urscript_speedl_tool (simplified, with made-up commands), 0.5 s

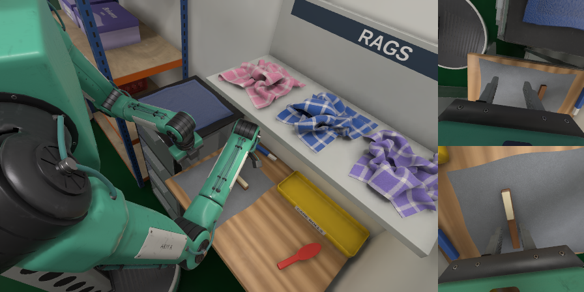R 135 720 508, 0 100 0, -77 0 -64, 34. L -43 694 511, 13 98 11, 75 -17 64, 52. Base. Camera 1575, 7 76 65, 100 -9 0

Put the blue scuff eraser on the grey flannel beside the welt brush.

right: speedl(in_tool([-0.010, -0.042, -0.001, 0.07, -0.01, -0.02]), a=5)
right: rq_move(176)
left: speedl(in_tool([0.000, 0.000, 0.000, 0.00, 0.00, 0.00]), a=5)
left: rq_move(135)
set_base([0.000, 0.000, 0.000])
